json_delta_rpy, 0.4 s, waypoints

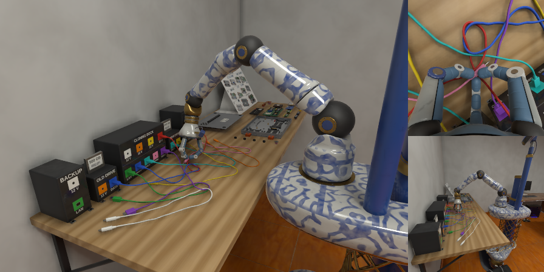R 583 -39 24, 0 33 -94, 87 46 17, 9, tips 0 -12 132, 11 6 133, -10 6 133. Base. Camera 42 841 494, 43 -83 -34, -89 -45 -4

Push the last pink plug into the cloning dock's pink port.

{"arm": {"position": {"x": -0.3, "y": -0.9, "z": 0.8}, "grip": 0.00, "thumb": {"thumb_x": 0.0, "thumb_y": 3.5, "thumb_z": -2.2}, "index": {"index_x": -5.3, "index_y": -2.6, "index_z": -3.9}, "middle": {"middle_x": 4.9, "middle_y": -3.6, "middle_z": -3.7}}, "base": {"forward": -0.3, "left": 0.1, "turn_left": 0.0}}
